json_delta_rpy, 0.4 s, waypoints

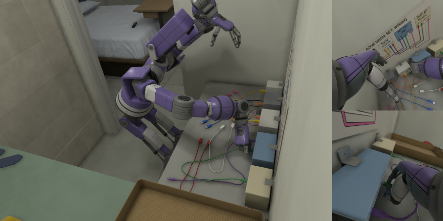R 649 -282 42, 32 -2 -95, -6 -100 0, 0, tips 16 35 106, 19 56 108, 7 45 63, -10 42 57. L 481 -55 482, 0 0 -100, -100 0 0, 96, tips 15 12 123, 21 -106 124, 4 -106 125, -13 -107 122. Base. Camera 724 -1151 1015, -38 69 -62, 91 38 -15

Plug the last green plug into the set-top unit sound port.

{"right": {"position": {"x": 10.5, "y": 2.6, "z": -0.4}, "rotation": {"roll": 0.0, "pitch": 0.0, "yaw": 0.1}, "thumb": {"thumb_x": 3.6, "thumb_y": 17.5, "thumb_z": -10.0}, "index": {"index_x": 3.6, "index_y": -15.7, "index_z": -10.6}, "middle": {"middle_x": 0.0, "middle_y": 0.0, "middle_z": 0.3}, "ring": {"ring_x": 0.0, "ring_y": 0.0, "ring_z": -0.1}}, "left": {"position": {"x": 0.2, "y": -0.3, "z": 0.1}, "rotation": {"roll": -0.1, "pitch": 0.0, "yaw": 0.1}}, "base": {"forward": -0.5, "left": -0.4, "turn_left": 0.0}}
